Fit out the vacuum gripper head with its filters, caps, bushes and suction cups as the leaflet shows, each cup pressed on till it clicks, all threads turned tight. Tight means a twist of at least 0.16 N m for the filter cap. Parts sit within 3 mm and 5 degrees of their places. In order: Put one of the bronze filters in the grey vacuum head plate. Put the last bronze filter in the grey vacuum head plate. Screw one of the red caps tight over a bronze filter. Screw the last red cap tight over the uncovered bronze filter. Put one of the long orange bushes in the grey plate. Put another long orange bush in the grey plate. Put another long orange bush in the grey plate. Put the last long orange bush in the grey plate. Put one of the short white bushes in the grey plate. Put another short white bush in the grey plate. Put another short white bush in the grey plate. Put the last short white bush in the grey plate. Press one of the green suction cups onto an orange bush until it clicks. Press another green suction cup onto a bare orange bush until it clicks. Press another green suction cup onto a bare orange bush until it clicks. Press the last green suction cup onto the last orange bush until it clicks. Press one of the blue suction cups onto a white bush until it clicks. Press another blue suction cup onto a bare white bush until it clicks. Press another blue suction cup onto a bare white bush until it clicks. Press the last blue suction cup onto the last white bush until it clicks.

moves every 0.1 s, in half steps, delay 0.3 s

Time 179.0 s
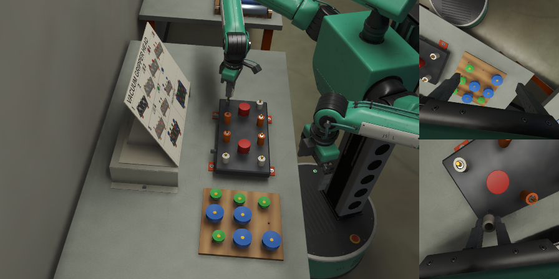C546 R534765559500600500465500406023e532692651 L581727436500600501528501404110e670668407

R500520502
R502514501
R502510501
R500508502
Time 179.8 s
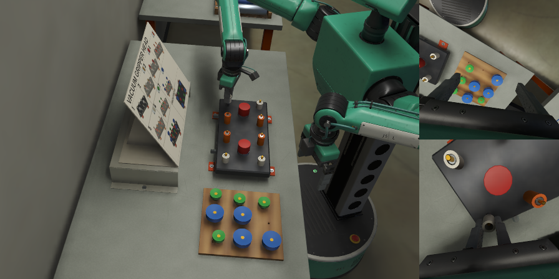C546 R533772558500600500465500406023e531696650 L581727436500600501528501404110e670668407

R502516501
R502520501
R500518502
R500516502
R501512504500500500515
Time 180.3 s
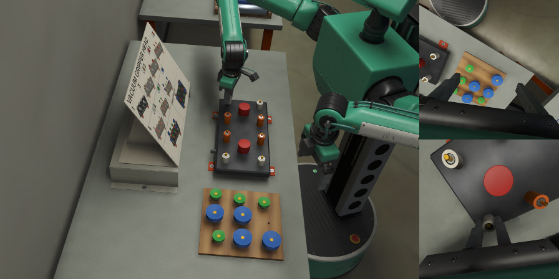C546 R533774558500600500465500406023e531697649 L581727436500600501528501404110e670668407

hold
hold
R502498501
hold
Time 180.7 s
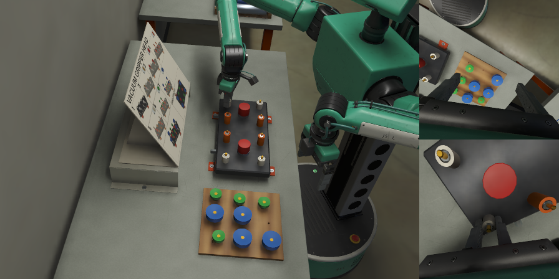C546 R533777558500600500465500406035e530699649 L581727436500600501528501404110e670668407

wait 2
R501466504e506480509
R501434512500500500540e515466519
R501418537500500500540e527468545
R501426562500500500540e539476567
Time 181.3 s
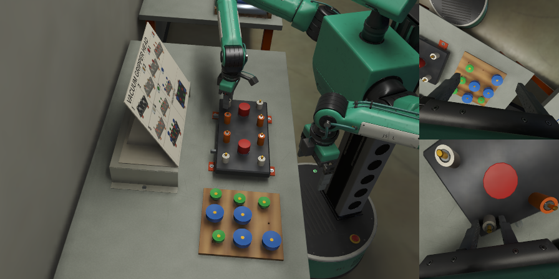C546 R533777559500600500465500406038e530699649 L581727436500600501528501404110e670668407

R498442585500500498538
R499458597
R499466603
R499470603
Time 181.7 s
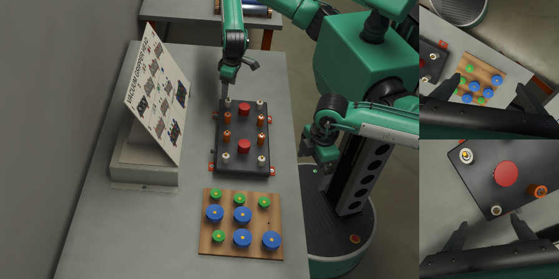C546 R532763565499600500465500406090e536693658 L581727436500600501528501404110e670669407

R499470603e571524588
R499472603e575522580
R497470604
R497472604
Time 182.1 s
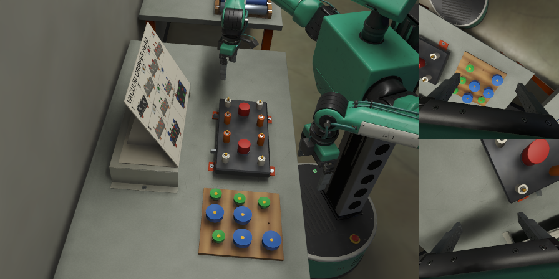C546 R532755586500600500465500406110e549696678 L581727436500600501528501404110e670669407

R497472606
R498478601
R499496579
R500514549
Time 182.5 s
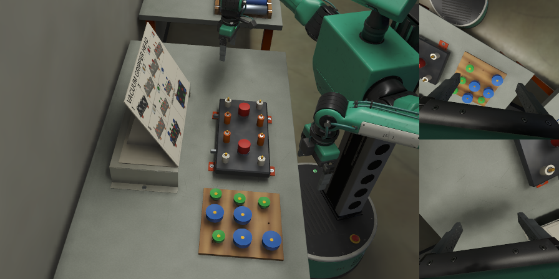C546 R531749607500600499465500406110e565703694 L581727436500600501528501404110e670668407

R499514523
hold
hold
hold
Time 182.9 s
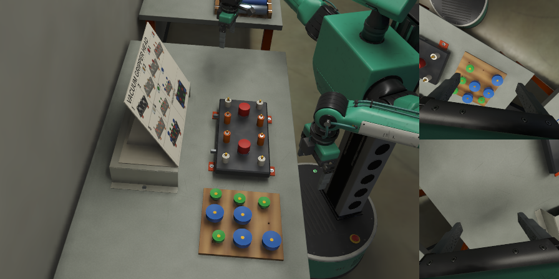C546 R531749624500600500465500406110e578712703 L581727437500600500528500404110e670668407

hold
hold
hold
R504498499
hold
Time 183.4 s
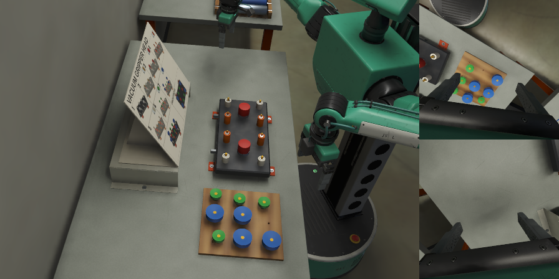C546 R530749624500600500465500406110e578711703 L581727436500600500528500404110e670668407

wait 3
L503498497
L504498493500498502500
L505496486501494504500
L505496480503492505500e516510496
L508496473503492505500e522514497
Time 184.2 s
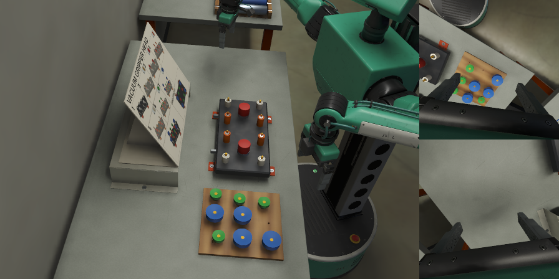C546 R531749624500600500465500406110e578711703 L581727436500600500528500404110e670669407

L509498469504490507500e523520494
L510498465504488507500e527528491
L509498461504488509500e528534489
L510502458506488509500e530538488
